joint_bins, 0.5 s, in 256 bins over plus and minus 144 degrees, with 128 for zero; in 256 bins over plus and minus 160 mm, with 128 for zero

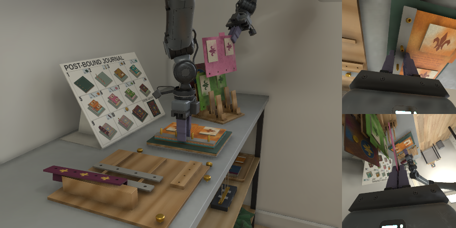R joints 13 86 -25 110 -52 35 52, 397 -325 1137, 11 76 -64, -93 31 21, 7. L joints 74 22 -119 86 -54 -13 -26, 428 138 864, 0 1 -100, 0 -100 -1, 27. Torso joints 661. Base. Camera 87 997 1220, 39 -87 -29, -91 -41 -1

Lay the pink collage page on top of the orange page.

128 127 128 128 128 128 130 0 128 128 128 128 128 128 128 97 128 128 128 128
